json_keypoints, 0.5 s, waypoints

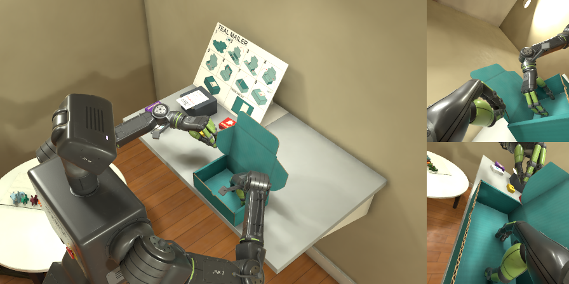R 509 -9 817, 0 0 -100, 39 92 0, 66, tips 15 7 124, 24 88 125, 6 87 125, -10 40 66, -21 39 60. L 540 161 932, 33 -68 -66, -29 59 -75, 0, tips 15 -41 124, 24 -49 125, 6 -50 125, -9 -41 60, -21 -40 55. Base. Camera -168 -710 2047, 45 55 -70, 77 -64 -1
{"right": {"points": [509.2, -9.7, 937.0, 492.5, -48.5, 816.8, 526.3, 30.2, 817.2], "thumb": [15.0, 6.6, 124.3], "index": [23.7, 87.6, 125.2], "middle": [6.1, 86.8, 124.9], "ring": [-9.7, 40.4, 66.0], "little": [-21.4, 38.7, 59.5]}, "left": {"points": [500.1, 242.6, 1011.3, 536.9, 167.3, 924.9, 542.6, 155.4, 940.0], "thumb": [15.1, -41.0, 124.1], "index": [23.8, -49.5, 125.0], "middle": [6.1, -49.6, 124.9], "ring": [-9.5, -41.0, 60.2], "little": [-21.3, -40.2, 54.9]}, "base": [0.0, 0.0, 0.000]}

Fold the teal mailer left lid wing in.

{"right": {"points": [507.1, -12.0, 921.3, 489.8, -50.1, 801.0, 523.3, 28.1, 801.6], "thumb": [15.7, 9.3, 124.7], "index": [23.8, 86.8, 125.2], "middle": [6.6, 90.0, 126.0], "ring": [-9.8, 40.5, 66.0], "little": [-20.7, 39.1, 59.1]}, "left": {"points": [502.8, 223.8, 1014.5, 545.3, 149.9, 929.5, 551.8, 138.7, 944.8], "thumb": [15.4, -43.8, 123.4], "index": [23.7, -48.5, 124.9], "middle": [6.0, -49.1, 123.9], "ring": [-9.6, -41.1, 60.1], "little": [-20.4, -40.2, 54.2]}, "base": [0.0, 0.1, 0.000]}
